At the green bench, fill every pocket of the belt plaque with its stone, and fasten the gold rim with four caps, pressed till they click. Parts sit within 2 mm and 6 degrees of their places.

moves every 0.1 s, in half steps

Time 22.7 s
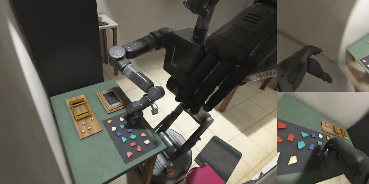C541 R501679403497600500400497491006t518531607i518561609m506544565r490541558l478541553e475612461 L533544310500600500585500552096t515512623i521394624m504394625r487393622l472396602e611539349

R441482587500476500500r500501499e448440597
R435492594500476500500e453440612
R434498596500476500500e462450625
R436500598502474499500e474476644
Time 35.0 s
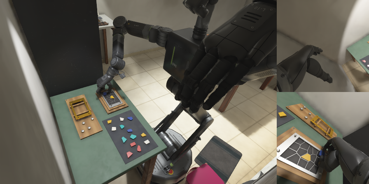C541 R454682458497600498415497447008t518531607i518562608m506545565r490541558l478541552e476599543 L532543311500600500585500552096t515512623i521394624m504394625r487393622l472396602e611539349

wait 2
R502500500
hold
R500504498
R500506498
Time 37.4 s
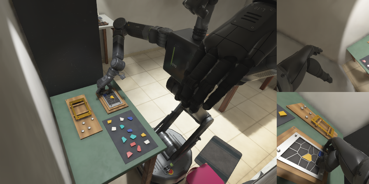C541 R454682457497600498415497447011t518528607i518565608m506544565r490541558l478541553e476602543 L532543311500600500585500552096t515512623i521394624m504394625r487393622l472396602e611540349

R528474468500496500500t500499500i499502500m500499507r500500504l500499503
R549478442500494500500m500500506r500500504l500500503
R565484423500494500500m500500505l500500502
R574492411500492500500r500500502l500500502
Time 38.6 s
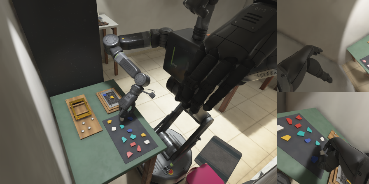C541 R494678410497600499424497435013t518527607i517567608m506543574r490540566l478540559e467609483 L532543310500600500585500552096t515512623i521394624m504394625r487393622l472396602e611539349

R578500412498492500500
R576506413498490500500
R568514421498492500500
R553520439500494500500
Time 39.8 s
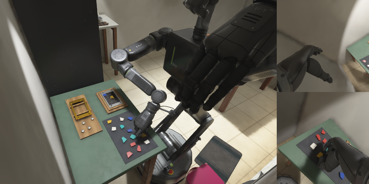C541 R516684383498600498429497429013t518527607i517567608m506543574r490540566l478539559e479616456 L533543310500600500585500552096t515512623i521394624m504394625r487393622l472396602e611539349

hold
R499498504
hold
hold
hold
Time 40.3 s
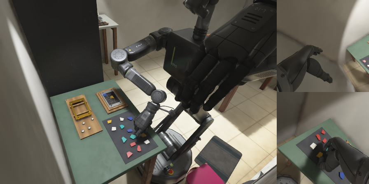C541 R516684384498600498429497429013t518527607i517567608m506543574r490540566l478539559e479616456 L533543310500600500585500552096t515512623i521394624m504394625r487393622l472396602e611539349

R499506504500494500500
R499512506500490500500
R499514506500492500500
R501510502
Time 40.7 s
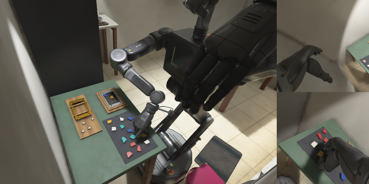C541 R516686384498600498433497426013t518527607i517567608m506543574r490540566l478539559e479617458 L532543310500600500585500552096t515512623i521394624m504394625r487393622l472396602e611539349

R502506500
R502502500
R500500502
hold
Rt500505500i501495500
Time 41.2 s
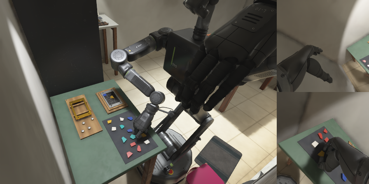C541 R516687384498600498433497426013t518527607i517567608m506543574r490540566l478539559e479617457 L533543310500600500585500552096t515512623i521394624m504394625r487393622l472396602e611539349

hold
Ri501495500
Ri500495500
Rt500497499i500499499
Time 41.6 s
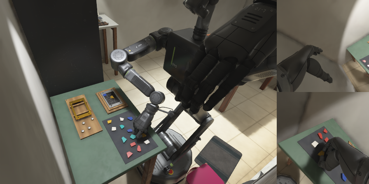C541 R516687384498600498433497426006t517531607i518562609m506543574r490540566l478539559e479617457 L533543310500600500585500552096t515512623i521394624m504394625r487393622l472396602e611539349

Rt500500498i500497498m500500499r500500499l501500499
Rt500502498i500497498m500500497r500500497l501500497
Rt501504499i501496499
Rm500500497r500500497
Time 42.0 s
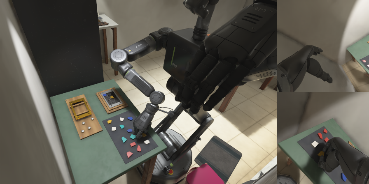C541 R516687384498600498433497426007t518531606i518562608m506543572r490540564l479539557e479617457 L533543310500600500585500552096t515512623i521394624m504394625r487393622l472396602e611539349

Rt500503499i501495498m500500497r500500497l501500498
Rt500503498m500500497l501501498
Rm500500497r500500497l500501498
hold
Rm500500497r500501498l500500498
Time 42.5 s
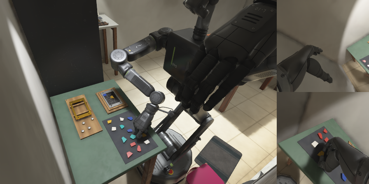C541 R516687384498600498433497426006t518531607i518561608m506543567r490540560l479540554e479617457 L533543310500600500585500552096t515512623i521394624m504394625r487393622l472396602e611539349

R500488502
R499476504
R493464513m500501499r500501499l500501499
R485458527500502500500
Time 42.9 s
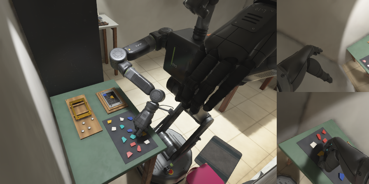C541 R516683385498600498433497426007t518531607i518561608m506544565r490541559l479540553e478615458 L533544310500600500585500552096t515512623i521394624m504394625r487393622l472396602e611539349

R467460552500506500500
R454468575500508500500r500501499
R443482593500510500500
R437492602500512500500
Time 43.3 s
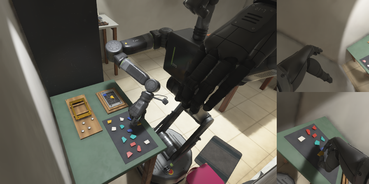C541 R507677398498600498429497429007t518531607i518561608m506544565r490542558l478541552e470609471 L532543310500600500585500552096t515512623i521394624m504394625r487393622l472396602e611539349

R434498606500512500500
R436498604500512500500
R437500602502510500500
R437498602502510500500
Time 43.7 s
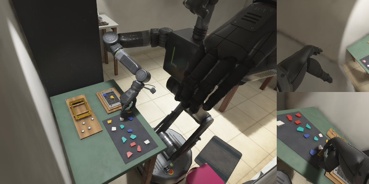C541 R493677420498600498424497435007t518531607i518561608m506544565r490542557l478541552e465607495 L532543310500600500585500552096t515512623i521394624m504394625r487393622l472396602e611539349

R434498606502512500500
R436498606500512500500
R436500606500512500500
R434500604500510500500
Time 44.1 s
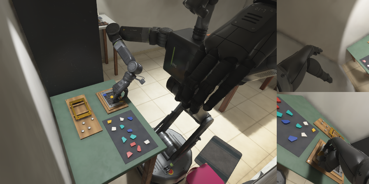C541 R482677438497600498419497441007t518531607i518561608m506544565r490542557l478541552e467603523 L533543310500600500585500552096t515512623i521394624m504394625r487393622l472396602e611539349

R435504602500510500500
R440508597500510500500
R450514581502510500500
R463518561502508500500
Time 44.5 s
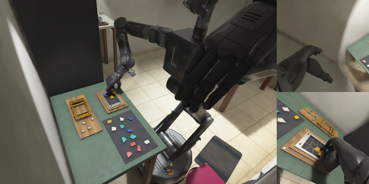C541 R468679460497600498415497448007t518531607i518561608m506544565r490542557l478541552e478602547 L533543311500600500585500552096t515512623i521394624m504394625r487393622l472396602e611539349

R478516534
R491512512
R498506501
hold
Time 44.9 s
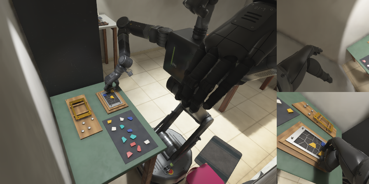C541 R465681465497600499414497449007t518531607i518561608m506544565r490542557l478541552e481602551 L533543311500600500585500552096t515512623i521394624m504394625r487393622l472396602e611539349

hold
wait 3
R500500498
hold
hold
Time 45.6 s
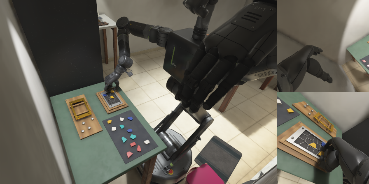C541 R465682465497600499414497449007t518531607i518561608m506544565r490542557l478541552e481602550 L533543311500600500585500552096t515512623i521394624m504394625r487393622l472396602e611539349

hold
hold
R500500500498498500500
R500504500t499502498
R500508502
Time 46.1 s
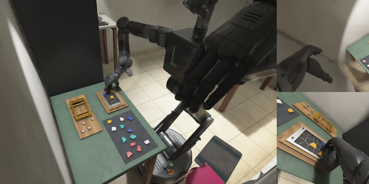C541 R465682465498600498414497449007t518531607i518561608m506544565r490542557l478541552e481603551 L533543311500600500585500552096t515512623i521394624m504394625r487393622l472396602e611539349

R500508500
R500508500
R500508500
R500506500
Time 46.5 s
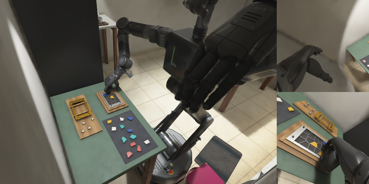C541 R465684465498600498414497448007t518531607i518561608m506544565r490542557l478541552e481603550 L533543311500600500585500552096t515512623i521394624m504394625r487393622l472396602e611539349

hold
hold
Rt499502499i501496498
Rt500501500i500499500
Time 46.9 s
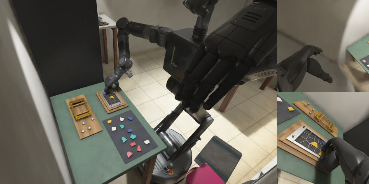C541 R465684464498600498414497448007t518531607i518562608m506544565r490542557l478541552e481603550 L533543311500600500585500552096t515512623i521394624m504394625r487393622l472396602e611539349

Rt500499500i500501500
Rt500498500
Rt500497500i500502499
Ri500502500
hold
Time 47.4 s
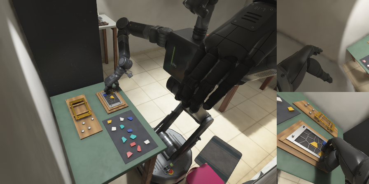C541 R465684465498600498414497449010t518529606i518563608m506544565r490542557l478541552e481603550 L533543311500600500585500552096t515512623i521394624m504394625r487393622l472396602e611539349

R502492500
R502486499
R505476489500498500500i500501500m500500502r500500502l500500502
R510472474500494500500t499498500i499504500m500499505l500500503
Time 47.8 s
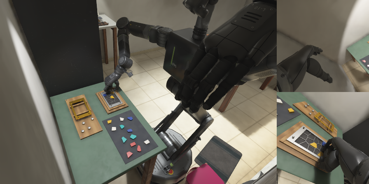C541 R465682464498600498414497448011t518528606i518564608m506544565r490542558l478541552e481603550 L533543311500600500585500552096t515512623i521394624m504394625r487393622l472396602e611539349

R523472446500488500500t499497500i499505500m500500506r500498506l500500503
R535480422500484500500m500500506l501498505
R543488403500480500500m500500505r500499505l501498503
R545496396500478500500i500500499l500499503e448502387
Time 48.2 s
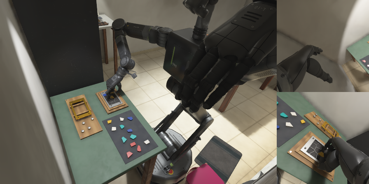C541 R472678450498600498420497439016t517525606i517569608m506544572r490540564l479540558e473603538 L533543311500600500585500552096t515512623i521394624m504394625r487393622l472396602e611539349

R548500392500478500500r500500502l500500502e454504380
R548498392500478500500
R550498393500478500500
R549498395500478500500
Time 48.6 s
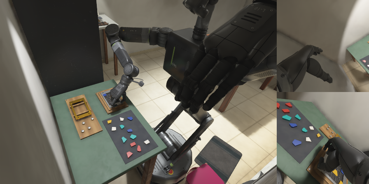C541 R482678427498600498431498428016t517525606i517569607m506544574r490540566l479539559e465604513 L532543310500600500585500552096t515512623i521394624m504394625r487393622l472396602e611539349

R548498394498478500500
R548498394498476500500
R547498396498476501500
R549498395498478500500
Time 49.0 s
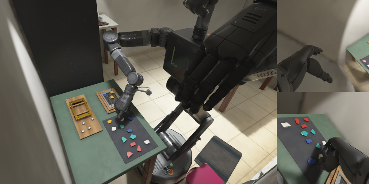C541 R492678405498600498444497417016t517525606i517569607m506544574r490540566l479540559e465606490 L532543310500600500585500552096t515512623i521394624m504394625r487393622l472396602e611539349

R547504396500478500500e522502396
R546510402500478500500e526504406
R537516420498482501500e526510426
R528522443498488500500
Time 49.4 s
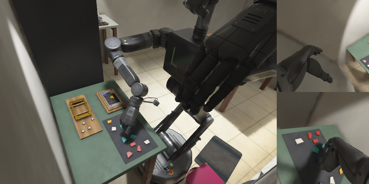C541 R501680384499600498457498410016t517525606i517569607m506544574r490540566l479540559e470607471 L533544310500600500585500552096t515512623i521394624m504394625r487393622l472396602e611539349

R513520470498494500500
R504514491
hold
R501502502
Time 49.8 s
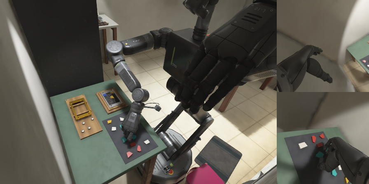C541 R503684380499600497459497409016t517525606i517569607m506544574r490540566l479540559e472609467 L532543310500600500585500552096t515512623i521394624m504394625r487393622l472396602e611539349

hold
hold
hold
hold
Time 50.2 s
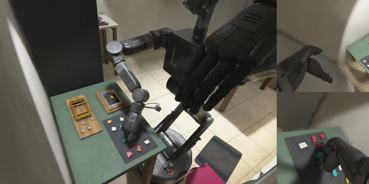C541 R503684380499600497459497409016t517525606i517569607m506544574r490540566l479540559e472610467 L533544310500600500585500552096t515512623i521394624m504394625r487393622l472396602e611539349

R499496504
R499496506
hold
hold
hold
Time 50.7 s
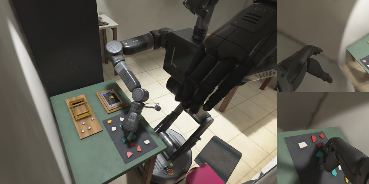C541 R503684380499600497459497409016t517525606i517569607m506544574r490540566l479540559e472610467 L532544310500600500585500552096t515512623i521394624m504394625r487393622l472396602e611539349

R499506504500498500500
R499512504
R499514504
R501510502
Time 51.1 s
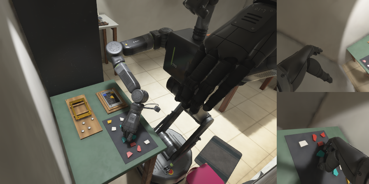C541 R502686380499600497460497408016t517525606i517569607m506544574r490540566l479540559e472611467 L532544310500600500585500552096t515512623i521394624m504394625r487393622l472396602e611539349

R501506502
R501502502
hold
Rt500503500i500498500
Rt501505500i501495500
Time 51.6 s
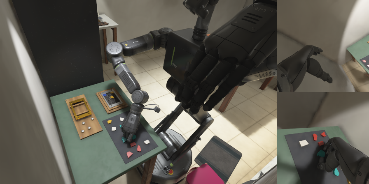C541 R502687380499600497460497408014t517526606i517568607m506544574r490540566l479540559e472612467 L532543310500600500585500552096t515512623i521394624m504394625r487393622l472396602e611539349

hold
Ri500495501
Ri500496501
Rt500498500i500499500
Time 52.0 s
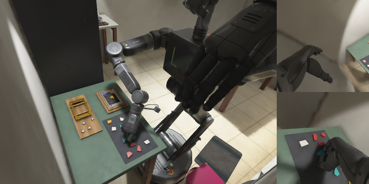C541 R502687380499600497460497408009t518529607i518563609m506544574r490540566l479540559e472612467 L532543310500600500585500552096t515512623i521394624m504394625r487393622l472396602e611539349

Rt500500499i501497498m500500498r500500499l500500499
Rt500502498m500500497r500500497l500500497
Rt500504498i500495498m500500497l501500497
Rm500500497r500500497
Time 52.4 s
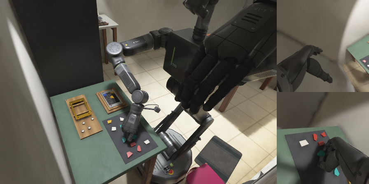C541 R502687380499600497460497408009t518529606i518563608m506544571r491540563l479540557e472612467 L532544310500600500585500552096t515512623i521394624m504394625r487393622l472396602e611539349

Ri501495498m500500497r500500497l501501498
Rm500500497l500500498
Rm500500497r500500497l500500498
Rm500500497l500500498
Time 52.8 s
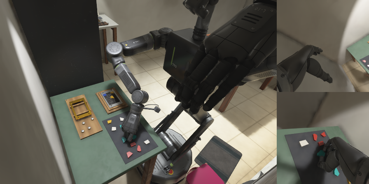C541 R502687380499600497460497408009t518529606i518563608m506544567r491540560l479540554e472612467 L532543310500600500585500552096t515512623i521394624m504394625r487393622l472396602e611539349

R500494502
R500484502m500501498r499501498l500501498
R496470507
R492458519500502500500
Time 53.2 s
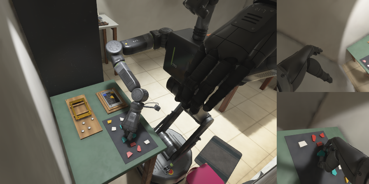C541 R502683381499600497460497408009t518529607i518563608m506545565r490541558l479541552e472610468 L532544310500600500585500552096t515512623i521394624m504394625r487393622l472396602e611539349

R476456542500508500500r500502499
R459462568500516500500
R444474592500520500500
R436488604500522500500
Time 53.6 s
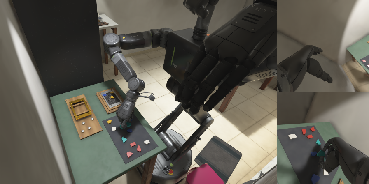C541 R493677395499600497450497413009t518529607i518563608m506545565r490542557l479541552e467604480 L532543310500600500585500552096t515512623i521394624m504394625r487393622l472396602e611539349

R433496612500524500500
R435500612500524500500
R433500610500524500500
R433498610502524500500
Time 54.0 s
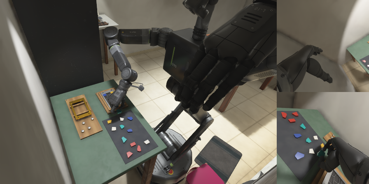C541 R479677418498600497436497424009t518529607i518563608m506545565r490542557l479541552e464604504 L532543310500600500585500552096t515512623i521394624m504394625r487393622l472396602e611539349

R434500608502524500500e513488610
R436506608502524500500e521492610
R443512595500522500500e525498594
R453516577500516500500e524502571
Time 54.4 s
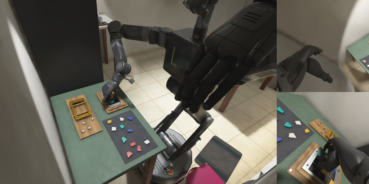C541 R466679439498600498424497435009t518529607i518563608m506545565r490542557l479541552e468602527 L532543311500600500585500552096t515512623i521394624m504394625r487393622l472396602e611539349

R470518548500510500500e515502541
R486514523502506500500
R494508507
hold
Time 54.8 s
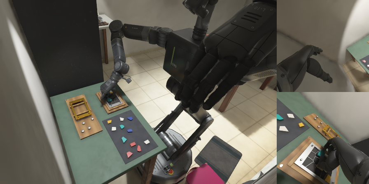C541 R463681443498600498422497438009t518529607i518563608m506545565r490542557l479541552e470603532 L532543311500600500585500552096t515512623i521394624m504394625r487393622l472396602e611539349

hold
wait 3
R502500500
R502500499
hold
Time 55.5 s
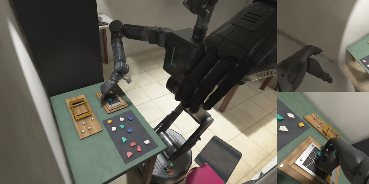C541 R463682443498600499422497438009t518529607i518563608m506545565r490542557l479541552e470603532 L532543311500600500585500552096t515512623i521394624m504394625r487393622l472396602e611539349

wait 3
R500500502
R500504502
R500508502
R502508500
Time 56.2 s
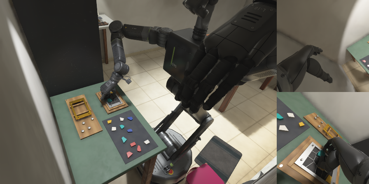C541 R463683443498600499422497438009t518529607i518563608m506545565r490542557l479541552e470603531 L532543311500600500585500552096t515512623i521394624m504394625r487393622l472396602e611539349

R502508500
R500506500
hold
hold
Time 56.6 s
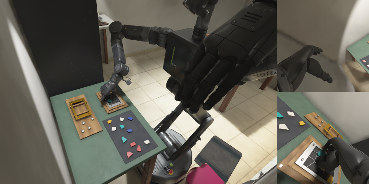C541 R463684443498600499422497438009t518529607i518563608m506545565r490542557l479541552e470604531 L532543311500600500585500552096t515512623i521394624m504394625r487393622l472396602e611539349

R502500500
hold
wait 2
Rt500501500i501497499
Rt501500500i500499500
